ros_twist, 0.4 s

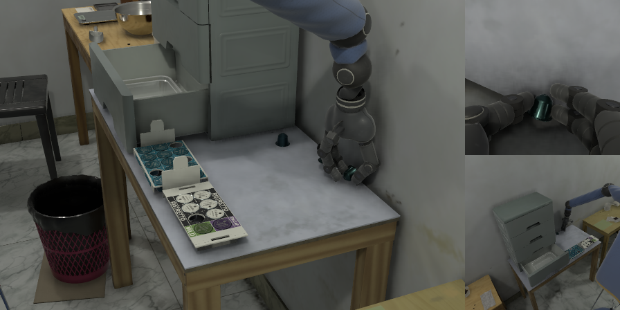R 967 -334 10, 14 12 -98, -42 91 5, 20, tips 0 -22 177, 15 19 178, -15 22 178. Base. Camera 224 -1342 695, 37 81 -46, 91 -42 0

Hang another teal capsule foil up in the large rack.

twist: {linear: {x: -0.002, y: -0.001, z: 0.021}, angular: {x: 0.00, y: 0.00, z: 0.00}}
gripper: {position: 0.015}
thumb: {thumb_x: 0.000, thumb_y: 0.001, thumb_z: 0.002}
index: {index_x: 0.000, index_y: -0.002, index_z: 0.000}
middle: {middle_x: 0.000, middle_y: 0.000, middle_z: 0.000}
cmd_vel: {linear: {x: 0.000, y: 0.000}, angular: {z: 0.000}}
